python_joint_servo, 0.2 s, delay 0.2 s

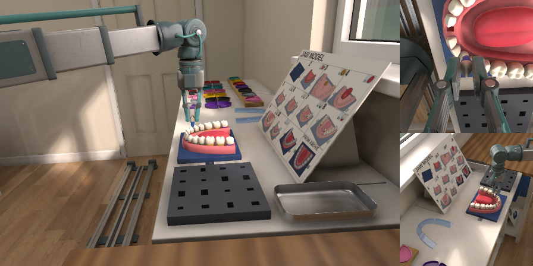R joints 58 93 99 99 1 -96 126, 397 -547 112, -1 4 -100, -6 -100 -4, 13. Torso joints 610. Base. Camera -336 -573 338, 93 1 -36, -1 -100 -6
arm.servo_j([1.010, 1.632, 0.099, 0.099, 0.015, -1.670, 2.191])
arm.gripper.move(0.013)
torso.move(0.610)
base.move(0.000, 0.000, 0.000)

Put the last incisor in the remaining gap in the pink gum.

arm.servo_j([0.960, 1.577, 0.097, 0.097, 0.024, -1.620, 2.296])
arm.gripper.move(0.000)
